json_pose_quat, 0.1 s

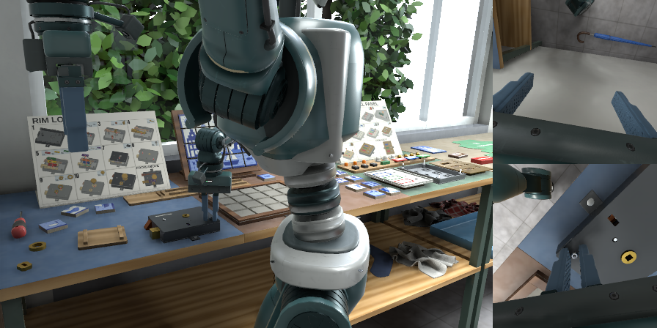R 257 -232 43, 0 -1 -100, 97 23 0, 14. L 252 300 359, -1 -1 -100, -64 76 0, 110. Base. Camera -84 737 452, 24 -94 -25, -97 -25 2
{"right": {"position": [0.257, -0.232, 0.043], "rotation": [0.005, 0.621, 0.784, -0.003], "gripper": 0.014}, "left": {"position": [0.252, 0.300, 0.359], "rotation": [0.006, 0.343, -0.939, 0.002], "gripper": 0.110}, "base": [0.000, 0.000, 0.000]}

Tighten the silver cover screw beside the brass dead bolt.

{"right": {"position": [0.257, -0.232, 0.042], "rotation": [0.004, 0.417, 0.909, -0.006]}, "left": {"position": [0.252, 0.299, 0.359]}}
